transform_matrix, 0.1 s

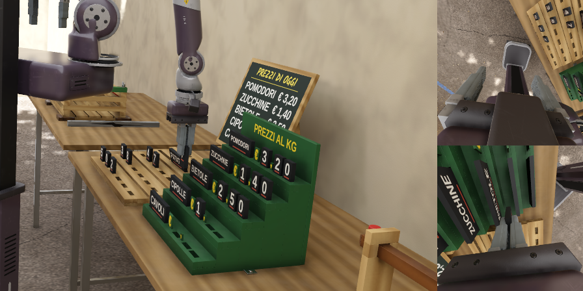R 181 -388 184, 2 0 -100, -70 71 -1, 9. L 317 146 454, 0 0 -100, 0 -100 0, 94. Base. Camera -1201 -1001 545, 91 34 -22, 37 -92 9
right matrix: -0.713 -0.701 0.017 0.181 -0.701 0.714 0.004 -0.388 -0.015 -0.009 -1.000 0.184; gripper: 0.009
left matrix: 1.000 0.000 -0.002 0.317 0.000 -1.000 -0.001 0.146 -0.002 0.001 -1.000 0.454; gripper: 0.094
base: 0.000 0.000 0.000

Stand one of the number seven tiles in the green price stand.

right matrix: -0.713 -0.701 0.007 0.145 -0.702 0.713 -0.004 -0.431 -0.002 -0.008 -1.000 0.189; gripper: 0.000
left matrix: 1.000 0.000 -0.002 0.317 0.000 -1.000 0.001 0.146 -0.002 -0.001 -1.000 0.454
